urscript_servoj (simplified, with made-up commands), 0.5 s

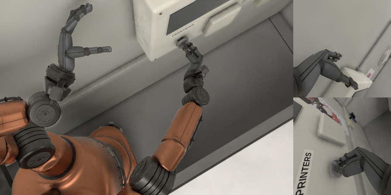R joints -26 75 -4 56 84 28 8, 623 280 1358, -8 100 0, 76 6 -64, 6, tips 13 26 104, 18 44 106, 3 44 106, -11 44 102. L joints 12 -35 18 142 50 -51 26, 358 303 1726, 100 0 8, 1 -98 -20, 81, tips 13 10 103, 18 -89 104, 3 -89 105, -11 -90 102. Torso joints 466. Camera 356 49 2292, 6 13 -99, 90 -43 0
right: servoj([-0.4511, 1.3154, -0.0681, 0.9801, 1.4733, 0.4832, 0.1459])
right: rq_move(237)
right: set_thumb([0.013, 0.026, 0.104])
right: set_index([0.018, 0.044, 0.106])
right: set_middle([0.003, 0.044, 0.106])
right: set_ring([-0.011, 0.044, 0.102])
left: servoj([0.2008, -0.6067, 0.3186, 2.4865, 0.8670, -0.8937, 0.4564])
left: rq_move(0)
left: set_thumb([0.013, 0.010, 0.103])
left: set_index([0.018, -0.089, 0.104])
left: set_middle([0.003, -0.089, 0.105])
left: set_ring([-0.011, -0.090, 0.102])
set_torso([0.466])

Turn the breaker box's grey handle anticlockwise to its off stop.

right: servoj([-0.4282, 1.3145, -0.0143, 0.9985, 1.5418, 0.4465, -0.0019])
right: rq_move(255)
right: set_thumb([0.019, 0.067, 0.081])
right: set_index([0.016, 0.024, 0.093])
right: set_middle([0.004, 0.035, 0.099])
right: set_ring([-0.010, 0.037, 0.100])
left: servoj([0.2013, -0.6050, 0.3192, 2.4845, 0.8679, -0.8932, 0.4551])
